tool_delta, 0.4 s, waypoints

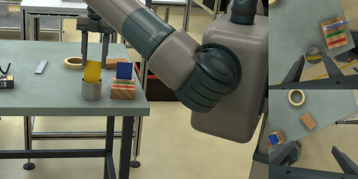R 59 373 1677, 0 100 0, 43 0 90, 128. L -105 509 1362, -1 100 -8, 98 0 -17, 59. Camera 634, 3 40 91, 100 -8 0

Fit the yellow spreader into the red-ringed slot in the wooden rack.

R500500500500500500500 L490500452499520500490
